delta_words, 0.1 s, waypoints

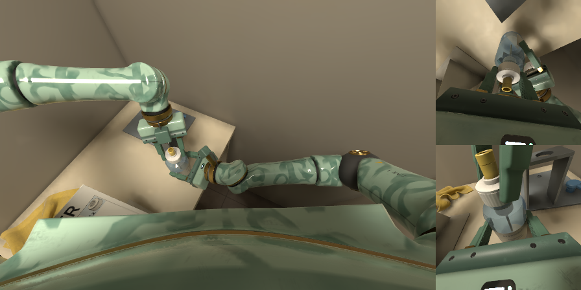R -129 524 206, -87 37 32, 35 0 94, 68. L -132 450 209, 9 93 -35, 97 0 24, 45. Base. Camera 587, 0 88 47, 100 0 0

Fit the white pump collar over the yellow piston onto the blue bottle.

R down 1 tipaway 0 close 6 L right 0 tipaway 0 open 13 B500500500
